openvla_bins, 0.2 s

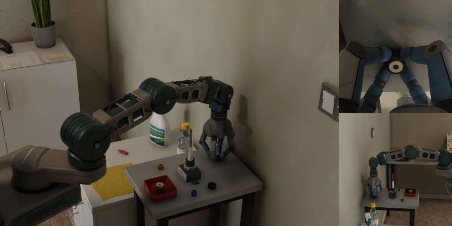R 177 155 1829, -1 88 47, -93 -18 32, 27, tips 0 -22 157, 23 0 156, 0 24 156, -22 0 156. Base. Camera 1028, 1 -88 -47

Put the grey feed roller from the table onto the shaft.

128 128 128 128 128 128 19 128 128 128 128 128 128 128 128 128 128 128 128 128 128 128
